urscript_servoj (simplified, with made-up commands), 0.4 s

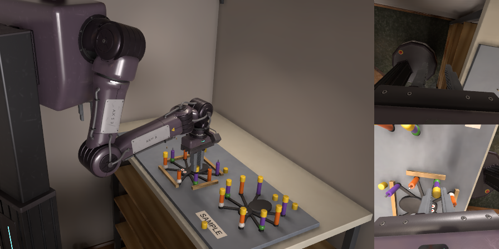R joints -17 -4 13 119 1 -101 89, 351 -291 94, 0 0 -100, -98 22 0, 16. L joints -19 13 -8 128 29 -109 53, 333 240 136, 0 0 -100, 93 -36 0, 34. Torso joints 842. Base. Camera -590 -898 745, 75 52 -40, 59 -81 4
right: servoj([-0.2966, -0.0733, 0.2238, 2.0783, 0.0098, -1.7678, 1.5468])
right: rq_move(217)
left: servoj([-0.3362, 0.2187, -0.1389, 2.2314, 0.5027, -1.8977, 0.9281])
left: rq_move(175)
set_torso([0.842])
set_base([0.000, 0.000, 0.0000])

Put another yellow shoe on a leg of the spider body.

right: servoj([-0.3002, -0.0697, 0.2183, 2.0595, 0.0118, -1.7464, 1.5511])
right: rq_move(255)
left: servoj([-0.3352, 0.2187, -0.1391, 2.2306, 0.5025, -1.8982, 0.9285])
set_base([0.000, 0.000, 0.0001])
